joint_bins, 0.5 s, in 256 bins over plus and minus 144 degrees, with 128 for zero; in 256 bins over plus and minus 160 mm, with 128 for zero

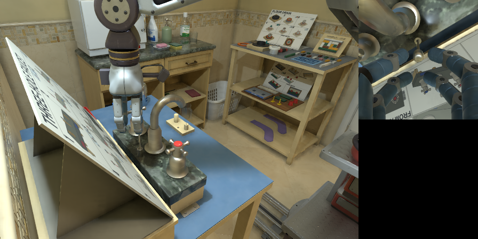R joints 34 46 62 0 71 -94, 872 -388 174, 1 0 -100, 50 86 1, 24, tips 18 -19 147, 18 20 147, -18 14 146, -18 -16 146. Torso joints 404. Base. Camera 1054 41 467, -52 -68 -52, -81 59 3

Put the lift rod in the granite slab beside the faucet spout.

128 127 127 128 129 128 67 128 127 128 128 128 128 128 130 128 128 126 128 128 128 128 128
